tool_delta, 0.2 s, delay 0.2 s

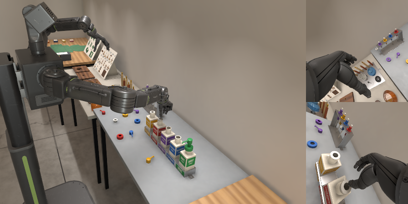R 84 661 1148, 0 100 0, 46 0 89, 35, tips 13 15 105, 20 63 105, 5 62 105, -8 33 55, -18 32 50. L -333 414 1563, 0 100 0, -84 0 -55, 81, tips 13 10 103, 18 -89 104, 3 -90 105, -11 -90 102, -24 -88 86. Base. Camera 829, 2 45 89, 100 -4 0

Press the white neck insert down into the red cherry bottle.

R501499497500500500499t501500500i500500500m500500500r500500500l500500500 L499501500500500500500 B500500500
